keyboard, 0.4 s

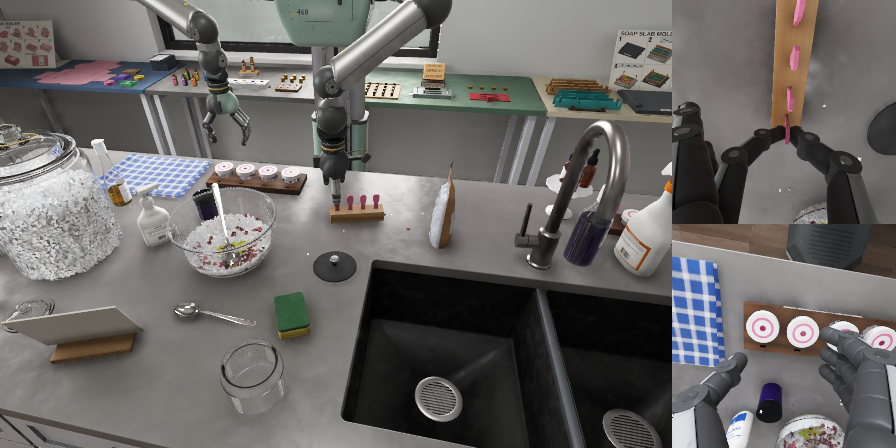R -345 541 1137, 0 100 0, 100 0 1, 78, tips 0 -50 145, 23 46 147, 0 46 147, -23 47 147. L -17 616 905, 2 100 0, 6 0 -100, 0, tips 0 12 145, 23 -90 139, 0 -4 146, -23 -87 141. Base. Camera 1597, -2 62 79, 100 3 0

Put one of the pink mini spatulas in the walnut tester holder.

L> d1 r23 s1 index 0 5 3
